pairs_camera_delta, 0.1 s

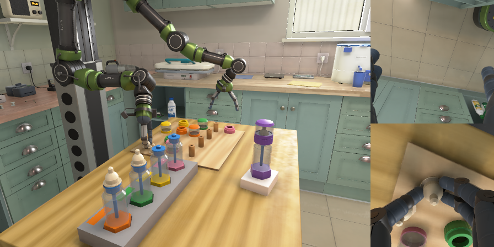R -147 74 932, 3 94 33, -4 -33 94, 19, tips 0 -18 145, 12 17 147, -12 18 147. L 212 -91 1346, 2 94 33, -96 -7 26, 126, tips 0 75 145, 12 -74 147, -12 -74 147. Base. Camera 1262, -2 -94 -33

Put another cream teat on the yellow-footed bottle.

R: position x=+1 y=-14 z=-8 grip=-15 thumb thumb_x=+0 thumb_y=+8 thumb_z=-3 index index_x=+0 index_y=-7 index_z=-3 middle middle_x=+0 middle_y=-8 middle_z=-3 | L: position x=+0 y=+0 z=+0 | base forward=+0 left=+0 turn_left=+0.0
